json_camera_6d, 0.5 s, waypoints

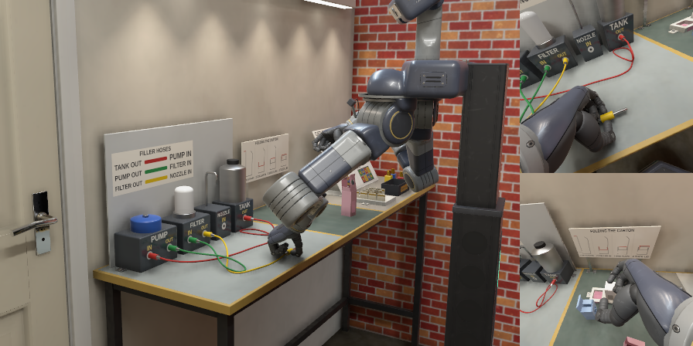R 223 -70 2064, -44 83 -34, -75 -13 65, 19, tips 17 23 106, 17 71 108, 6 43 74, -10 40 66, -21 39 60. L 83 239 1672, 18 87 46, 85 10 -52, 5, tips 18 -32 106, 18 -60 108, 6 -43 74, -10 -40 66, -22 -39 59. Base. Camera 534, 1 -98 -18
{"right": {"position": [0.223, -0.070, 2.064], "rotation": [-0.504, -0.537, -0.677, -0.745, -0.126, 0.655], "gripper": 0.019, "thumb": [0.017, 0.023, 0.106], "index": [0.017, 0.071, 0.108], "middle": [0.006, 0.043, 0.074], "ring": [-0.010, 0.040, 0.066], "little": [-0.021, 0.039, 0.060]}, "left": {"position": [0.083, 0.239, 1.672], "rotation": [0.501, -0.482, 0.719, 0.846, 0.100, -0.523], "gripper": 0.005, "thumb": [0.018, -0.032, 0.106], "index": [0.018, -0.060, 0.108], "middle": [0.006, -0.043, 0.074], "ring": [-0.010, -0.040, 0.066], "little": [-0.022, -0.039, 0.059]}, "base": [0.000, 0.000, 0.000]}

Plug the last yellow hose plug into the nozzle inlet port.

{"right": {"position": [0.223, -0.070, 2.064], "rotation": [-0.504, -0.537, -0.676, -0.745, -0.126, 0.655], "gripper": 0.019, "thumb": [0.017, 0.023, 0.107], "index": [0.017, 0.071, 0.108], "middle": [0.006, 0.044, 0.073], "ring": [-0.010, 0.041, 0.066], "little": [-0.021, 0.039, 0.060]}, "left": {"position": [0.083, 0.207, 1.666], "rotation": [0.502, -0.480, 0.720, 0.846, 0.100, -0.523], "gripper": 0.000, "thumb": [0.018, -0.036, 0.104], "index": [0.019, -0.055, 0.105], "middle": [0.006, -0.043, 0.071], "ring": [-0.010, -0.040, 0.063], "little": [-0.021, -0.039, 0.057]}, "base": [0.001, 0.000, -0.001]}
